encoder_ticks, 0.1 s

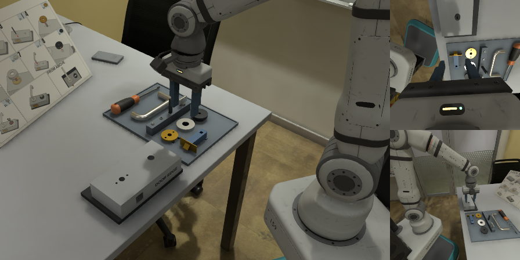R joints 48 4 121 0 55 98, 322 -290 163, 0 0 -100, 56 -83 0, 50. Torso joints 349. Base. Camera 567 418 691, -28 -73 -62, -95 32 5
2593,2091,3422,2048,2676,3164,50,349,0,0,2048

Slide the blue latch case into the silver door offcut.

2593,2088,3418,2048,2684,3164,50,325,0,0,2048
